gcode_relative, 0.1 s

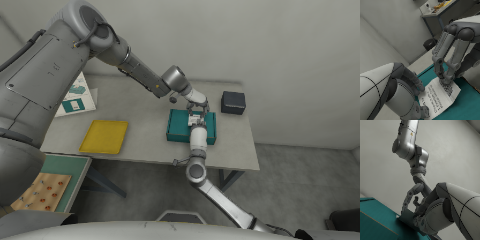R 537 -46 112, 82 -6 -58, 57 -4 82, 0, tips 18 45 133, 25 55 136, 6 56 135, -12 52 130. L 616 -50 104, 0 0 -100, 5 100 0, 32, tips 15 -27 134, 25 -75 135, 7 -75 136, -11 -43 71. Base. Head 3 53. Camera 129 4 708, 59 3 -80, 6 -100 0

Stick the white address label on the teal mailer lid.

T1 G91 G1 X-0.4 Y-0.1 Z-2.1 A0.0 B0.2 C0.0 S0.0
T2 G91 G1 X-0.8 Y0.4 Z-4.1 A0.0 B0.0 C0.0 S32.5
